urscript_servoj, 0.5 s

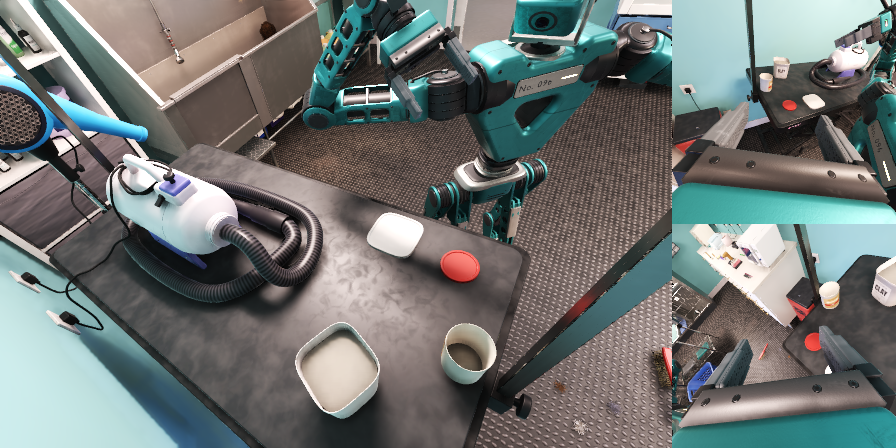R joints 103 110 -28 131 -50 89 38, 227 -326 361, 77 29 -57, 15 -95 -28, 94. L joints 64 50 -12 131 -68 72 4, 317 97 345, 24 -91 -33, -97 -24 -4, 94. Torso joints 256. Camera 688 -570 637, -65 3 -76, 21 97 -15
servoj([1.7930, 1.9257, -0.4873, 2.2817, -0.8768, 1.5598, 0.6709]) # right
rq_move(0) # right
servoj([1.1193, 0.8770, -0.2131, 2.2937, -1.1866, 1.2613, 0.0759]) # left
rq_move(0) # left
set_torso([0.256])

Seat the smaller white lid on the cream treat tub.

servoj([1.7327, 1.9004, -0.8899, 2.2544, -0.9540, 1.2937, 0.1686]) # right
